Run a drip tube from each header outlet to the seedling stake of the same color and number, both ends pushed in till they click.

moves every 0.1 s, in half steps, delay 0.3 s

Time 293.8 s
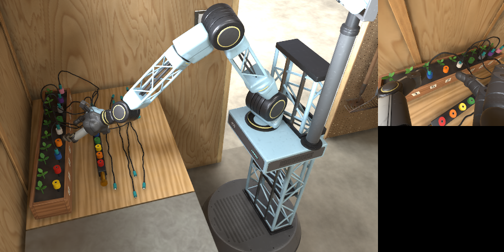C541 R386736521415550515517498599070t500453674i530622659m500546677r470624657e530622523

R507506564501486480500t500510485m500491485
R508506563502486479500t500510488m500491489
R513510567504486478500t500508493m500490494
R518512570504486475500m500490498
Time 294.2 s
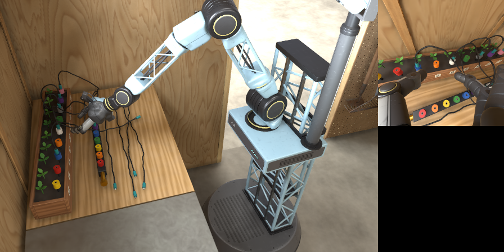C541 R388739534421561506504495600058t500458667i530624657m500539668r470624657e529619535

R526520576506484471500t500503500m500489500
R537524582506482468500t500503501m500495500e495498551
R550528587507482466500t500505502m500496500e497500541
R558528588509482465500t500506501e498500534
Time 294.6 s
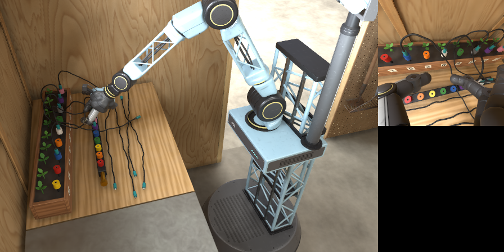C541 R391741549432573501493492599035t500469656i530625657m500527660r470624657e528618548

R564526588511482465500
R568522587513484467500t500504500
R573524583511484468500t500501499i500499501m500496499
R574524581511486468500t500507496i500495505m500487494r500495504
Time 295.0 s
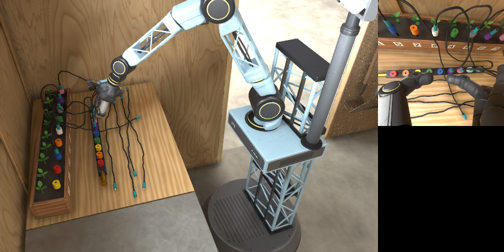C541 R401747564448586498480490597026t500472658i530625657m500522660r470624657e528618554

R573528580513486467500t500502500i500501500m500501501r500501500
R572534575514484465500i500501499m500504502
R565540571516484464500m500507503
R555546566516484464500i500502498
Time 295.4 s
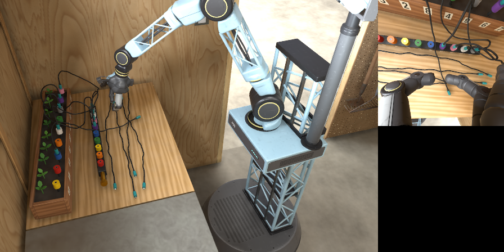C541 R418753585472596501465488593013t500478656i530623659m500514657r470622659e527618559

R546554556513484464500
R537564550511484465500
R527568538510486472500
R516564523508490482500
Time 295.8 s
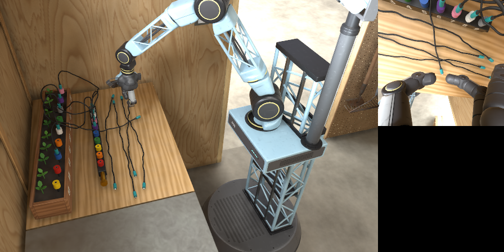C541 R432761599495599509451490587020t500477658i530622659m500521660r470624657e519623560

R508550512505496490500
R504532504503498494500
R501518501
hold
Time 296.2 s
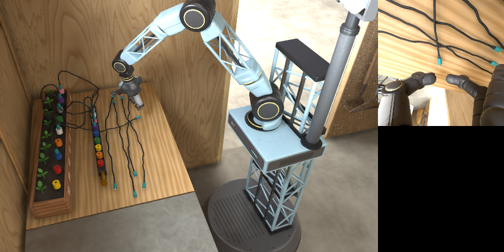C541 R437775607512598515442495582020t500477658i530623659m500521660r470624657e508631561

hold
hold
R497518497500492500500
R496538496500484500500
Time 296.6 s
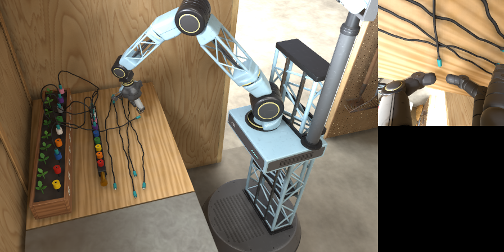C541 R438778607513598516442495581020t500477658i530623659m500521660r470624657e507633560

R496556493501478501500
R496560493500476503500
R497552494499482501500
R499542499
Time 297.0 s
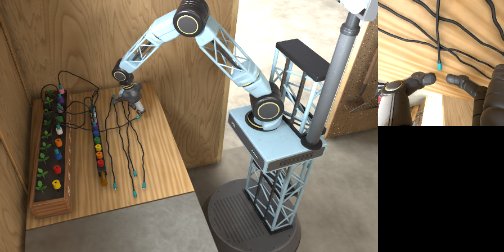C541 R437785606512598517434495575020t500477658i530623659m500521660r470625657e504635561

R499528501
R501518501
R501508501
Rt500499501
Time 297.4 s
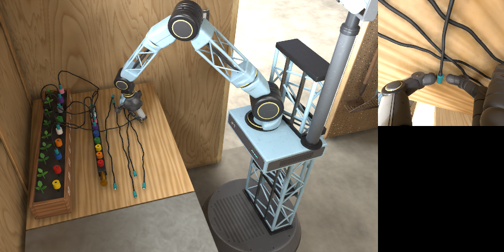C541 R436794605510598517428495570020t500477658i530623659m500521660r470625657e500639562

Rt500503501i500502498m500497500
Rt500504501m500495500
hold
Rt500503501m500495500
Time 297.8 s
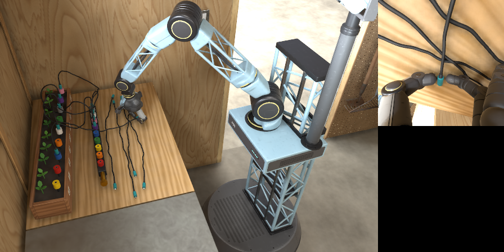C541 R436795605510598517428495570019t500478657i530623659m500520660r470625657e499640562

Rm500496500
Rt500498501m500500501
Rt500507496i500500499m500486492r500497503
Rt500516490i500497502m500473481r500494505
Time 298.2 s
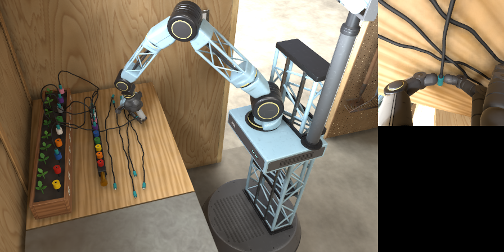C541 R437795605510598517428495570011t500482657i530622659m500515660r470625657e499640562

Rt500523485i500494505m500464471r500493506
Rt500523486i500492506m500466473r500492506
Ri500491507m500466473r500492506
Ri500491507m500465473r500492506
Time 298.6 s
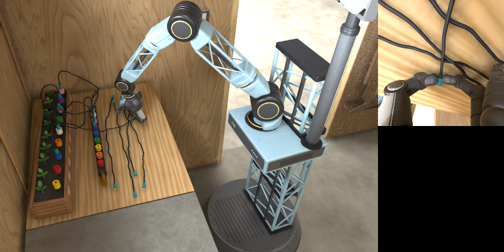C541 R436795606509598518428494570006t500483655i530620661m500512658r470620661e499640562

Rt500523486i500492506r500492505
Ri500492506r500492505
R503506497499500496500t500523485m500464472r500492505
Rr500492505
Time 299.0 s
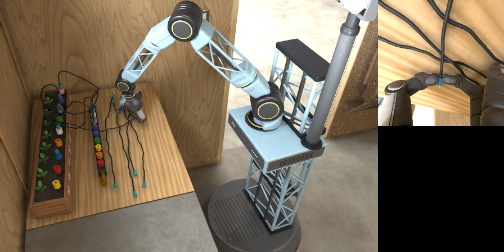C541 R436795606508598518429493570005t500484656i530617664m500513658r470610668e499639561

Rr500492505
Rr500492505
hold
R504500499r500494503
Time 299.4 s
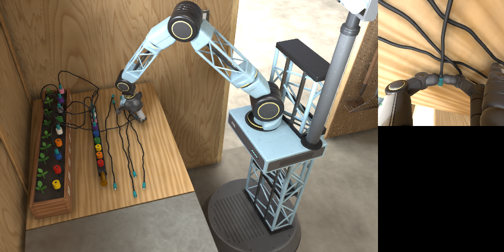C541 R436795606508598519429492570005t500484656i530616665m500513659r470606671e499639561

R504492499
R503476497
R501460499497502497500i500495503r500495503
R499436501497506506500t500521486i500497502m500465474r500494503
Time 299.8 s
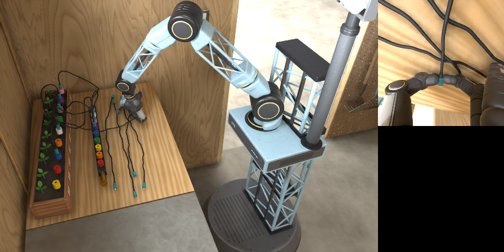C541 R436794606508598519428492569005t500484656i530613667m500513659r470602673e500639561

R497414503498510515500t500519489i500496502m500469479r500493503
R496408501497516524500t500516491i500492504m500473483r500493503
R492416500497518530500t500513494i500493504m500478487r500494503
R480426502499520531500t500511494i500494503m500481489r500496501
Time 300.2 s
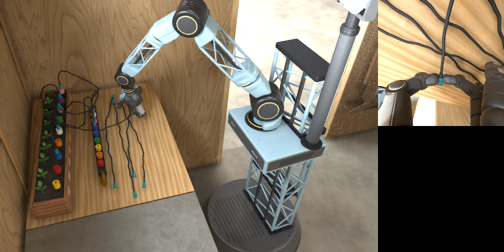C541 R436781606504598518432490572005t500484656i530607671m500513659r470595676e508631561

R470426500498520534500r500499500
R459428494498518534500t500512493i500499500m500480488r500502499
R450430489498516534500i500499500m500481489r500504498
R440440487498516534500i500499500m500480488
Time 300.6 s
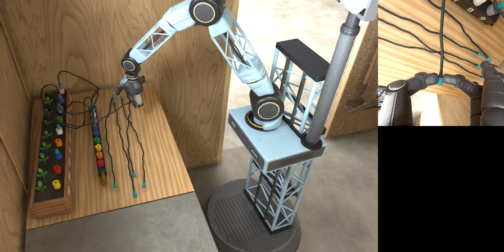C541 R432765606484597517446477581006t500483657i530598675m500513660r470590678e523621560

R434448481497516535500i500498501m500481489
R436462480497516535500t500514492i500498501m500478486r500502499
R440476479496514537500t500516490i500498501m500474483
R446488476496514537500t500518489m500471480
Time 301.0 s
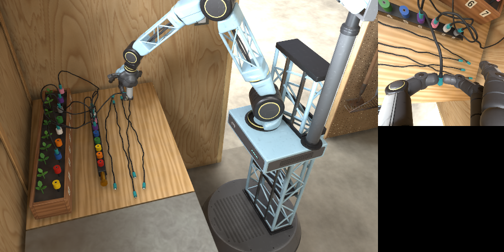C541 R419751603463591518463467587006t500484657i530597676m500513660r470593677e530617557

R453494475496514537500t500521486i500499500m500468476
R462498470496514537500t500523484m500465472
R472502469493514536500t500524483m500463470
R483500464493512536500
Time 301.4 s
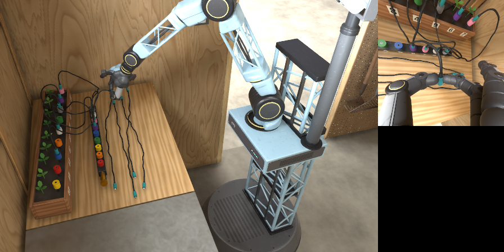C541 R408747599446582520479464591006t500484657i530595676m500513659r470594676e530617556

R495500462493512536500e499500499
R505500455493512536500e497502494
R513504452490512536500e495504494
R519508456489512535500e487508495
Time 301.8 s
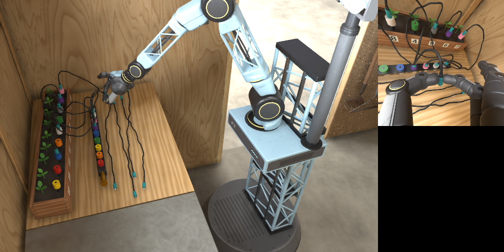C541 R403747591427564523500466594005t500484657i530595676m500513659r470594676e529617555

R522512453489512535500
R515520448487512533500
R502528446486510535500
R481540447486508535500
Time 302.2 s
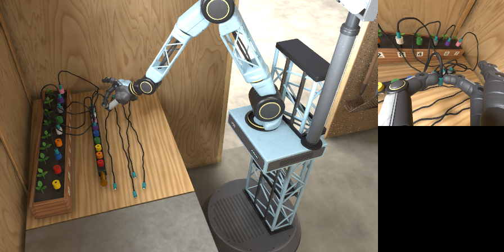C541 R405747583416548525514474596005t500484657i530595676m500513659r470594676e528618554

R460552444484506533500
R451558450486502529500
R454560461490502522500t500522484i500499500m500465473r500499501
R463552477494500514500
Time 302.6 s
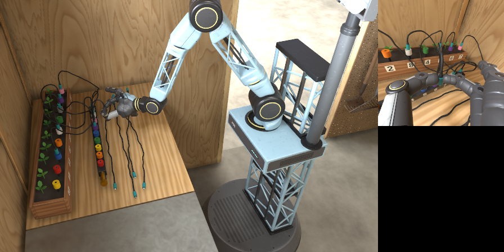C541 R403754570408528527526491596005t500484657i530595676m500513659r470594676e512629549

R472544487497500508500
R483532496t500519487i500498501m500469478r500498501
R489520499t500516489i500495502m500473482r500495502
R494510500499498501500t500513492i500494503m500478487
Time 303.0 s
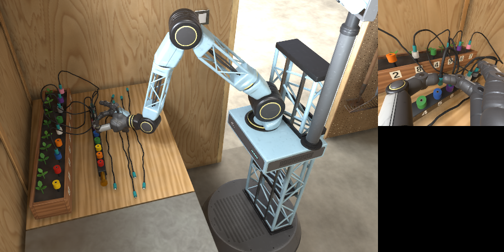C541 R395764564406519527527499596005t500484657i530593676m500513659r470594677e499640547

Rt500511493i500498501m500481489r500498501
Ri500502499r500501499
Ri500504498r500503498
hold
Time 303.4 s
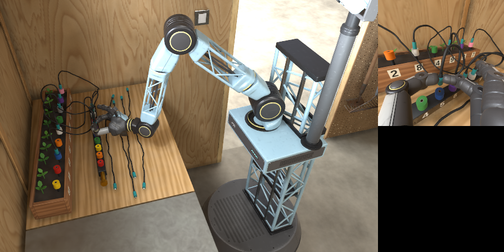C541 R393768564405518526527500596006t500484657i530589679m500513660r470590679e494645547

hold
Ri500502499r500502499
R500500503
hold
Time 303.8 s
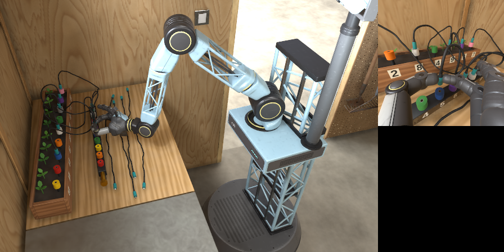C541 R393768564405518526527500596006t500484657i530593677m500513660r470593677e494645547

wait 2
R497508500500500494500
R497516500499500487500
R496520501498500486500
R497520503498500486500t500513492i500501500m500479488r500501500
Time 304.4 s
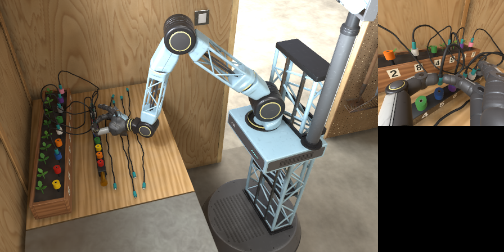C541 R393768564405518526527500596006t500484657i530594676m500513660r470593676e494645547

R497520503
R500516500
R500514500
R500512500
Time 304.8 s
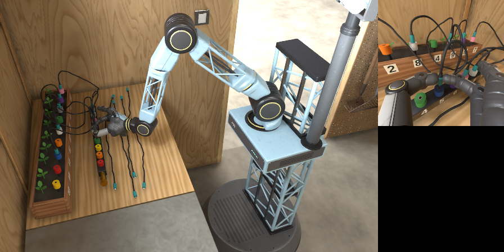C541 R392773565407527526527499596006t500484657i530595676m500513660r470594676e495645548

R499512501
R499512501
R499512501t500516490m500476484
Rt500518488m500472481
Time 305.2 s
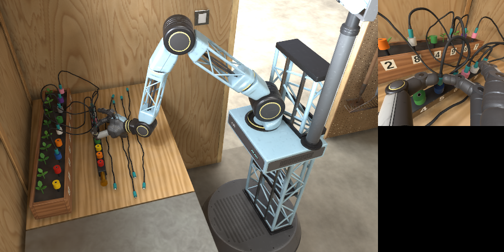C541 R392775565407527526527499596006t500484657i530595676m500513660r470595676e493647548

Rt500520486m500469478
Rt500522485m500467475
Rt500524482m500464471
R501514501
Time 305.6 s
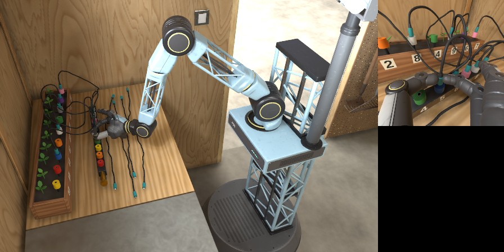C541 R392776565407527526527499596005t500484657i530595676m500512659r470595676e493647548

R501520501
R501528501
R501536501t500524483m500464470
R500530503
R503526503
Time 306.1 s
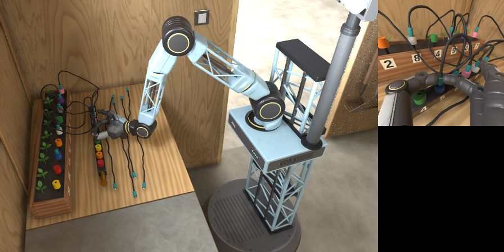C541 R392777565407527526527499596005t500484657i530595676m500512659r470595676e491649548

R503514503
R503502503
R503496503
R501492504
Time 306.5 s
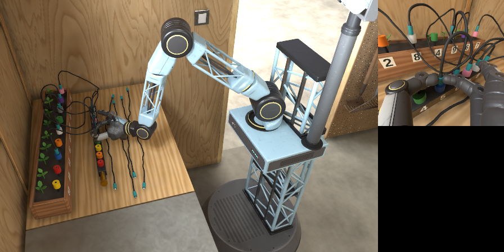C541 R392778564407527526527499596005t500484657i530595676m500513659r470594676e491649548

hold
hold
hold
Rt500513492m500479487
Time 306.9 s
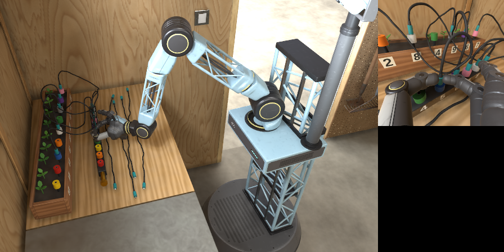C541 R392777565408528526527498596005t500484657i530595676m500512659r470594676e492648548

Rt500500499m500499500
Rt500499500m500499500
Rm500500499
Rt500500499m500500499
R499496501t500500499m500501499
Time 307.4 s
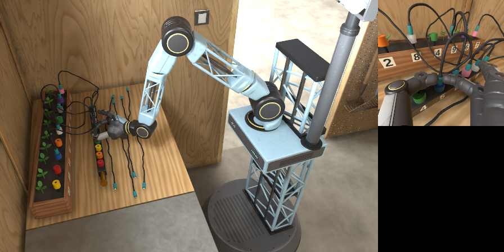C541 R392777565408528526527499596008t500482658i530595676m500513660r470594676e492648548

Rt500496500i500502499m500505500r500502499
Rt500495500i500515492m500507500r500515492
Rt500495500i500520489r500517491
Rt500498500i500520488m500503500r500516490
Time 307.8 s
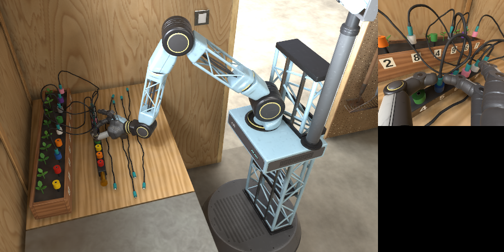C541 R392777565408528526527498596012t500480657i530595676m500515660r470595676e492647548

R506500497t500498500i500515489m500502500r500515490
R519500494t500495500i500510492m500505500r500512491
R530492491500500497500t500492501m500508501r500509493
R537480490498500491500t500490501i500505496m500510501
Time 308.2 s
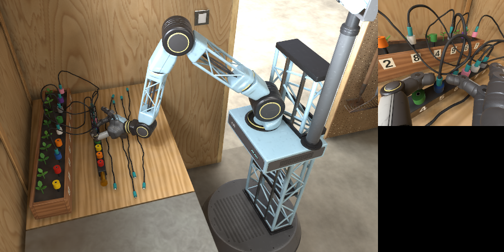C541 R392776565408528526527499596021t500476657i530619662m500521660r470615665e492647548

R534466490495500486500t500489504m500511502r500504496
R530456491494500481500t500488509m500512507r500502498
R526452493493500477500t500488513m500512512r500502498
R524450494494500476500t500490514i500502498m500510514r500504496
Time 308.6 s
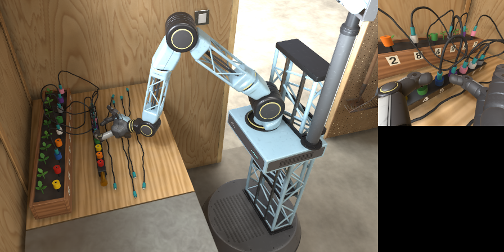C541 R398774563409531526527499596038t500468658i530623658m500529661r470623659e496643548

R523448493494500476500t500494508m500506509r500504496
R523450493493500474500
R523450493493500474500
R524450494494500476500t500501499
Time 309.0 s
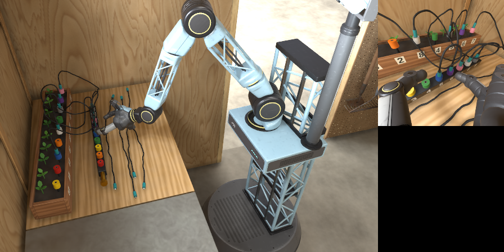C541 R404764562415546524527499596068t500454672i530623659m500545675r470622659e511629549

R522458494494500476500t500501499r500504496
R521472500494502476500
R518486502495502477500
R517502504497502481500e516496467
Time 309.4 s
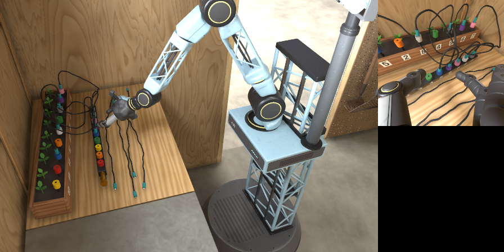C541 R410753560425563522526498596070t500453674i530623659m500546677r470622659e530617547

R517514509498502483500e503502468
R516520515498502483500e498506456
R511512509498500489500e500510443
R510504502496498493500e503510435
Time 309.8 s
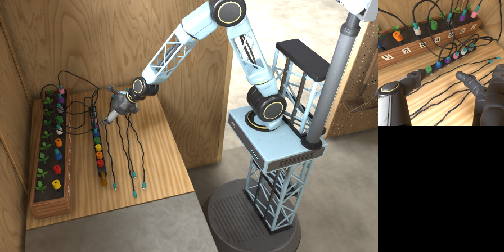C541 R414753561436574521528497596070t500453674i530623659m500546677r470622659e535615541

R511498503495500494500e507510434
R513492505495500494500e511510435
R515492505495500494500e511508450
R514492503495500494500e508504471
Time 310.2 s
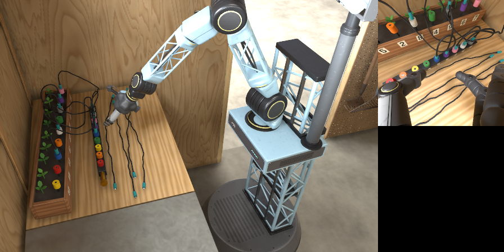C541 R416754562440578518527499596070t500453674i530623659m500546677r470622659e536617529

R513492505495500494500e506502483
R517496506492498491500e506502489
R532506509487498485500e503498503
R548514513480500481500t500502497i500502498m500498497r500503497e499496517
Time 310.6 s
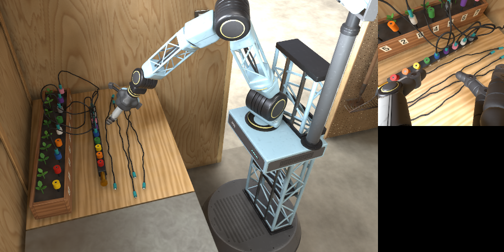C541 R419753563443581515527501596070t500453674i530623659m500546677r470622659e537618523

R553516511473504479500t500505492m500494492e496496517
R548516497470510479500t500508487m500491487e492500510
R535512473470516482500t500510486m500491487r500503497e490506495
R523508457473522482500t500509490m500491491e492510483
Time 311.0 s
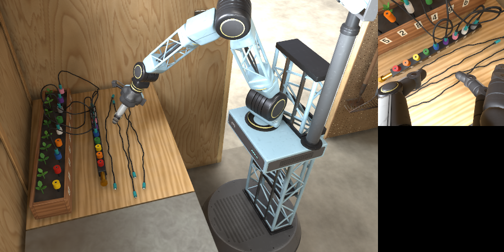C541 R427754565452588505527510596067t500454673i530622659m500544675r470622660e538617524

R519502447475524479500t500506495m500491496e494512470
R520498441480524478500t500504498m500490499e497514462
R522496442483526475500t500503500m500495500
R524494440486528475500t500503501m500495500
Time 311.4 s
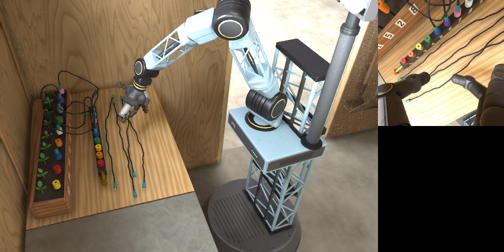C541 R434757558464593491541524588043t500466658i530622660m500532660r470621661e537618523

R523492439487528474500t500505502m500496500
R523492433488526475500t500505501
R526492428488528475500t500504501
R529494425491528476500t500504500e511516452
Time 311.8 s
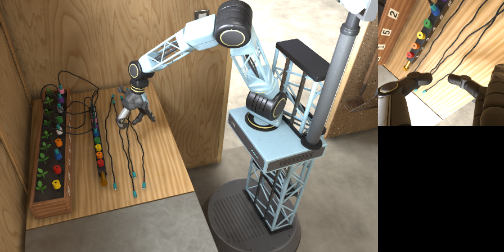C541 R439756546478596486562526574031t500470657i530622660m500524660r470621661e538620515

R529498422494530476500t500501499m500496498e509522448
R523508422497530476500t500507496i500499500m500486493r500501499e501528445
R511528423498530474500t500502500i500503497m500501500r500504496e482544438
R492548426501528475500i500505496
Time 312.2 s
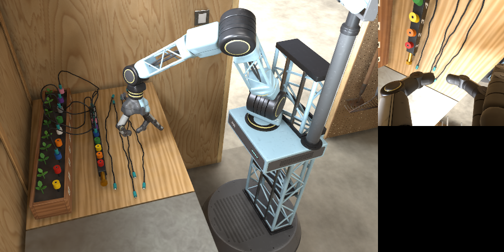C541 R445754531491598482580518558023t500475658i530622660m500521660r470621661e540623506

R482570433501524477500i500503497m500507504r500503497
R483576445502520482500i500504496r500503497
R487568465501514489500i500502498r500503497
R492556483500508494500r500506494
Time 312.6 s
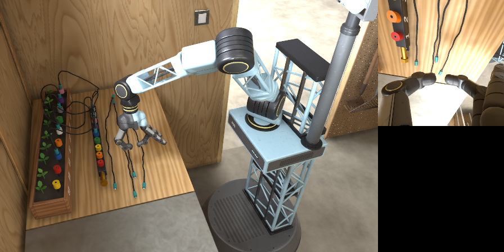C541 R446763513506598483593500537019t500477658i530623659m500520659r470619662e535636489

R496538493
R499522499
R500510500
hold
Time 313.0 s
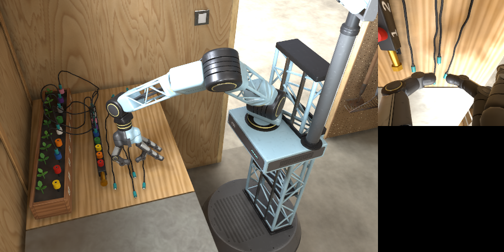C541 R444775508511598483595494530020t500477658i530624657m500521660r470618663e528644484

hold
R500502500
R499516501501498501500
R497536503503498503500e489522485
R498558504504496504500e482532481
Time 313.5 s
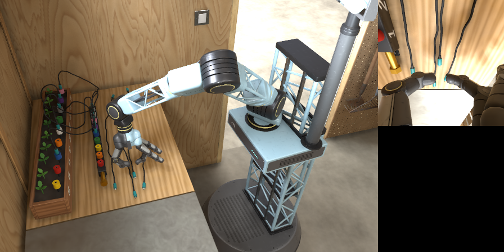C541 R444777508511598483595495530020t500477658i530625657m500521660r470619662e527645484

R498568504504496504500e480536481
R508558506503498503500
R515540508
R520524507
